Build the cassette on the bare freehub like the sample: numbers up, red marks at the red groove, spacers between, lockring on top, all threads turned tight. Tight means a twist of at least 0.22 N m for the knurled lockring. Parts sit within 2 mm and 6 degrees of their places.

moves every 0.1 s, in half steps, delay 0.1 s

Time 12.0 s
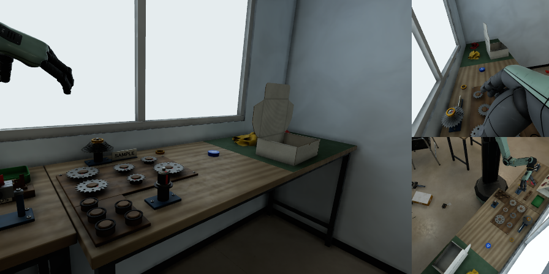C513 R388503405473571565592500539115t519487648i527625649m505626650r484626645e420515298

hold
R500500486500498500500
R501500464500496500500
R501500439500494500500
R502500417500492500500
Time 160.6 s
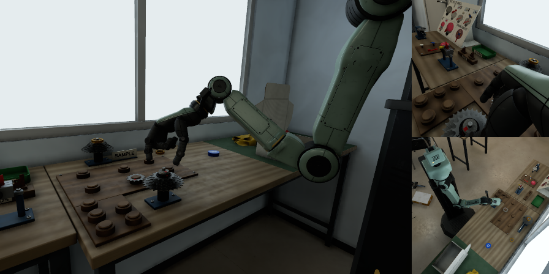C513 R472551407486588455404499529042t519514649i519599649m508552589r487548579e580546401

R466516561482524511500
R466522561482526511500
R467526560482526511500
R467532558484524510500
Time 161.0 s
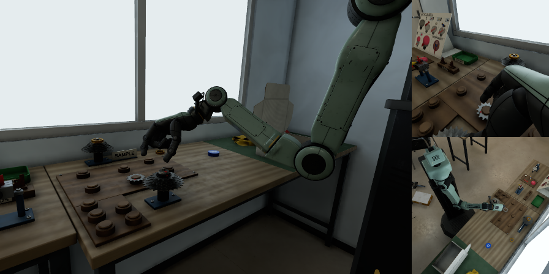C513 R463554420470579447412498547043t519513649i519599649m508552589r487549579e579546404

R468538556485520509500
R472542549488516508500
R476540539493514506500
R482534531496510505500
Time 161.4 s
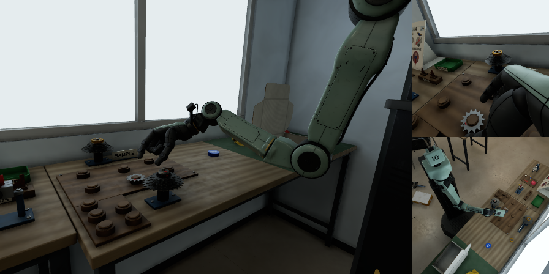C513 R456563431458571443419499558043t519513649i519599649m508552589r487549579e578545406

R489522519498506504500
R495510506
hold
hold
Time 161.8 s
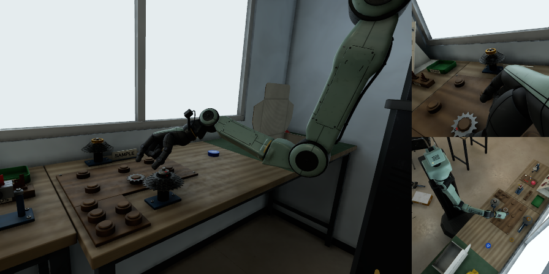C513 R454566435455569444421498561043t519513649i519599649m508552589r487549579e577545407

hold
hold
R491510487
R481520474
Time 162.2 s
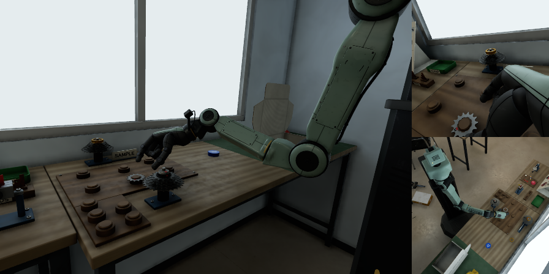C513 R454567435455570444421498561043t519513649i519599649m508552589r487549579e577545407

R476526470
R477526472
R485522480
R491520487
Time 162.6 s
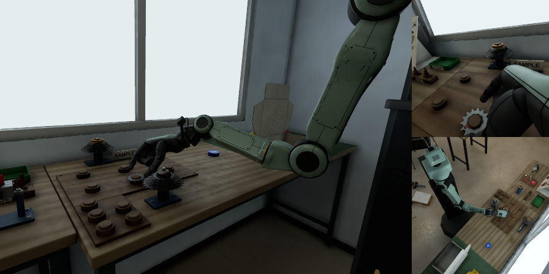C513 R449572428455570444421498561043t519513649i519599649m508552589r487549579e576545406

R496520494
R499520497
hold
R500504500
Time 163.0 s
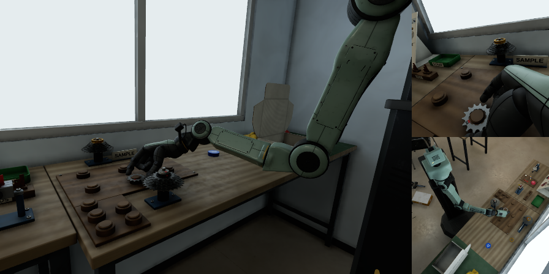C513 R448577427455570444421498561043t519513649i519599649m508552589r487549579e576545405

hold
Rt500504500i500496500
Rt500508500i500492500
Rt500511500i500489500
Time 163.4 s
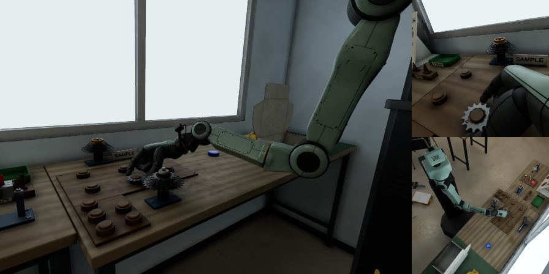C513 R448577427455570444421498561040t519515649i519597649m508552589r487549579e576545405

Rt500502500i500498500
Rt500503500i501496500m500500497r500500497
Rm500500496
Rt501505500i501495500r500500496
Rm500500496r500500497
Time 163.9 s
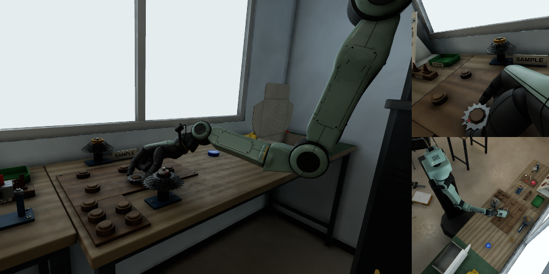C513 R448577427455570444421498561035t519519649i519593650m508552587r487549577e576545405

Rt500506500i500495500m500500496r500500497
Rt500506499m500500496r500501497
Rm500500497
hold
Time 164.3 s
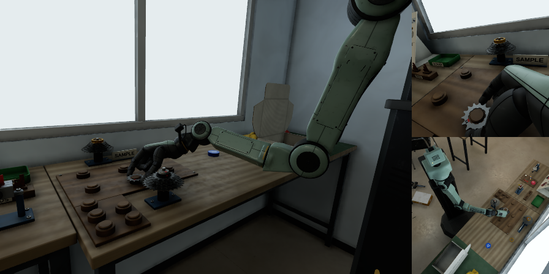C513 R448577427455570444421498561034t519519649i519593650m508552582r487549573e576545405

hold
R502484501
R503466499
R506448496498496499500
